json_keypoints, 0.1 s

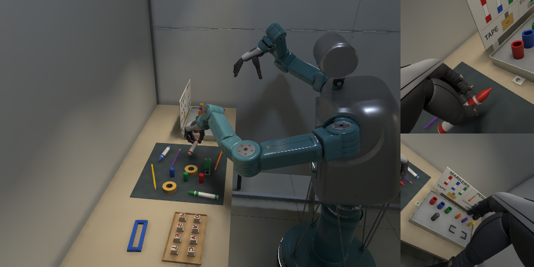R 504 -201 317, 0 0 -100, 100 0 0, 96, tips 15 -12 123, 21 106 124, 4 106 125. L 672 62 80, -2 -25 -97, -99 10 -1, 12, tips 15 -32 124, 20 -59 126, 4 -60 125. Base. Camera 281 1134 776, 28 -82 -50, -95 -32 -1
{"right": {"points": [503.7, -200.7, 436.9, 445.9, -201.1, 316.8, 561.9, -201.1, 317.0], "thumb": [15.0, -12.0, 123.1], "index": [21.2, 105.6, 124.3], "middle": [4.0, 106.3, 125.3]}, "left": {"points": [674.1, 91.7, 196.2, 655.8, 63.6, 79.9, 688.0, 60.4, 80.1], "thumb": [15.3, -32.0, 124.0], "index": [20.2, -59.1, 125.5], "middle": [3.7, -59.7, 125.0]}, "base": [0.0, 0.0, 0.000]}

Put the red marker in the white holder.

{"right": {"points": [503.6, -200.7, 436.9, 445.8, -201.1, 316.8, 561.8, -201.1, 316.9]}, "left": {"points": [652.8, 100.1, 228.2, 643.9, 41.2, 123.5, 664.2, 41.6, 123.5], "thumb": [16.8, -47.9, 118.8], "index": [20.2, -49.0, 121.8], "middle": [4.4, -55.0, 123.0]}}
